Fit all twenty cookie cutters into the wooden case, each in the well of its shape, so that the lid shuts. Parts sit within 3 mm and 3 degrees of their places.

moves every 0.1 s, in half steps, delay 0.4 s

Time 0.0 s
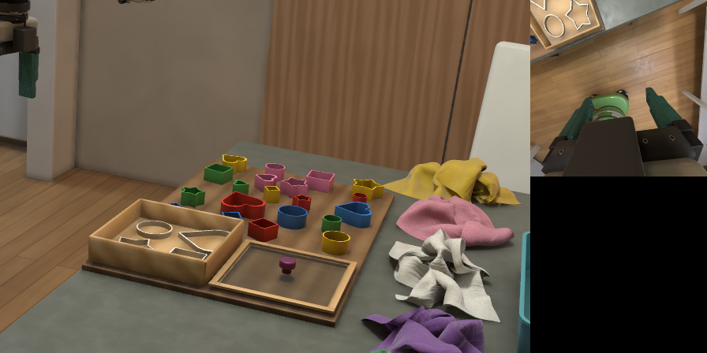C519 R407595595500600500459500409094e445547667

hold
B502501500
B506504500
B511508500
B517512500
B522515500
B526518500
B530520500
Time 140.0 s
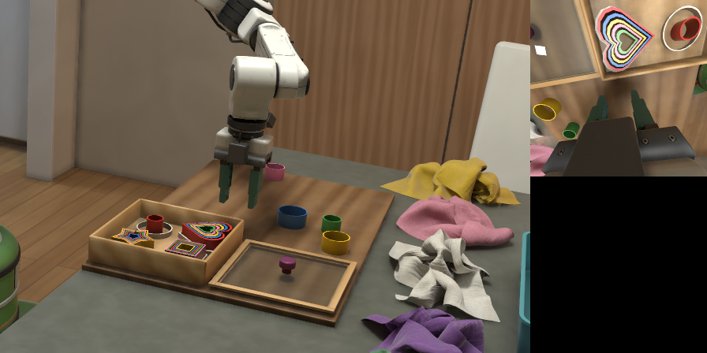C519 R510642635499600501403499526043e496565714

R605510539
R576514527
R547518516
R522516506500500500500
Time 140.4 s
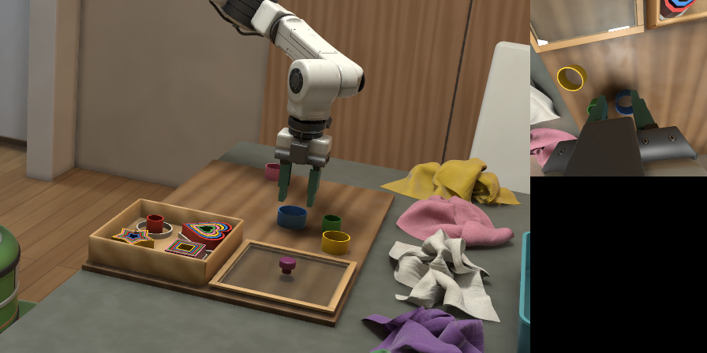C519 R536642645499600501403499525043e498561714

R506510503
hold
R498502500
hold
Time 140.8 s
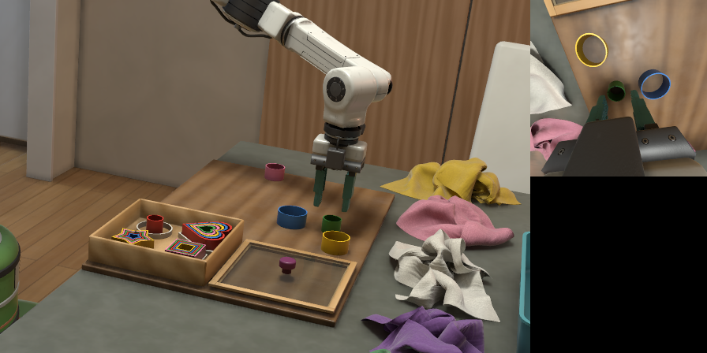C519 R548646649499600501403499525043e499562709

hold
hold
R500508496498500498500
R502520496
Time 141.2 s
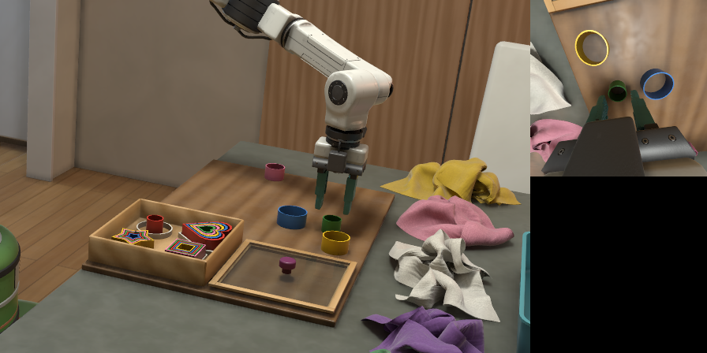C519 R548647649499600501403499525043e499562709

R502530496
R500532498500500500490e497508484
R498524500
R500510502
hold
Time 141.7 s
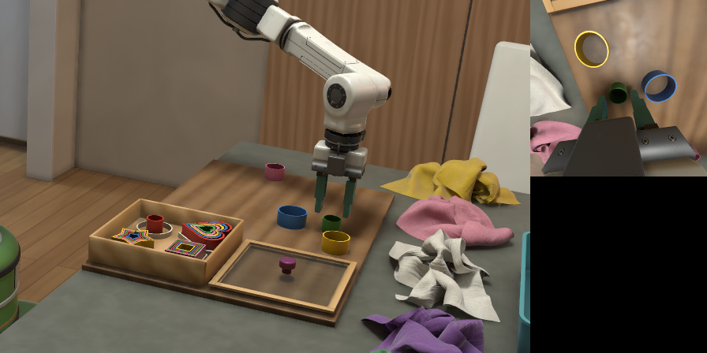C519 R549650648500600500403500525043e498564708

R500500500
hold
hold
R500500500500500500497
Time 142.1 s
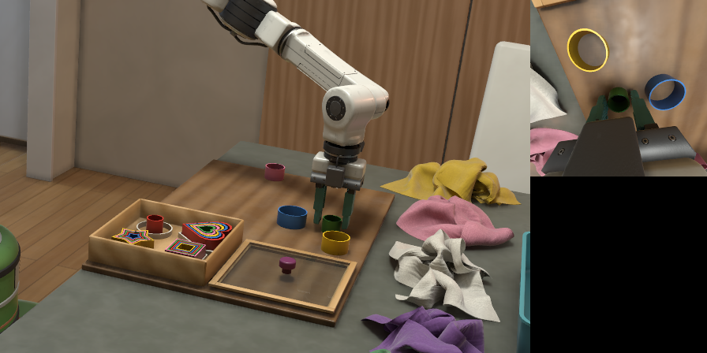C519 R549654648500600500403500525038e498565706

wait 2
R500482500
R498462500
R496438500
R486426495
R461442485
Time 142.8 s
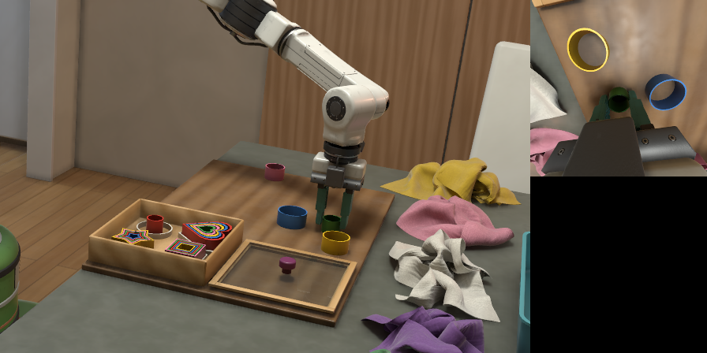C519 R549653648500600500403500525036e498564707

R432468476e500488526
R401488465e496500520
R381496457
R372500453
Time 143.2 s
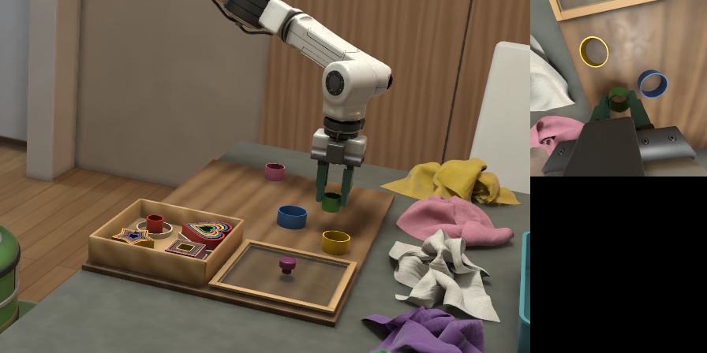C519 R545639647501600500403501525036e499559713

R370500452
R370500452500502500500e496518478
R372500453
R372500453
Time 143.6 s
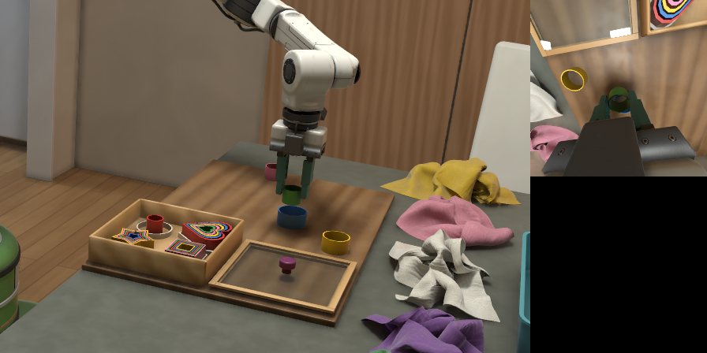C519 R521638638501600500403501525036e498561716

R372500453
R377500455502502502500
R391500460
R420500471e494516453
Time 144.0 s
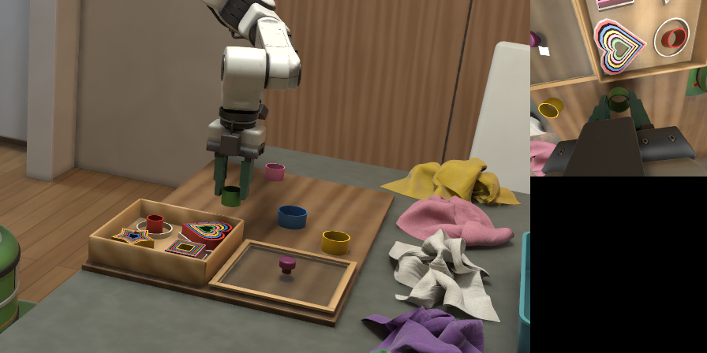C519 R493638628501600500403501525036e497566710

R451502482
R479506492
R492510497
R500510500
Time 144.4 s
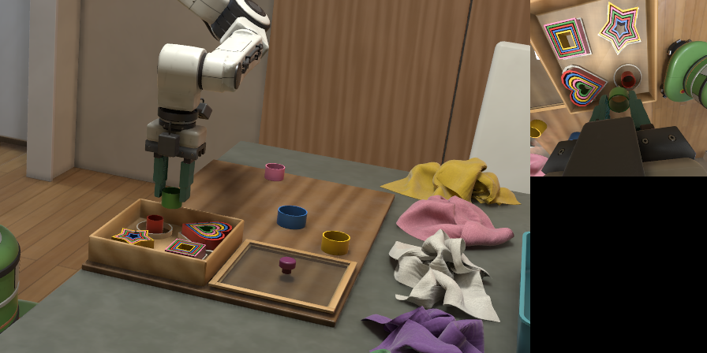C519 R470638620501600500404500526036e495572698

R500508500
R500506500
hold
hold
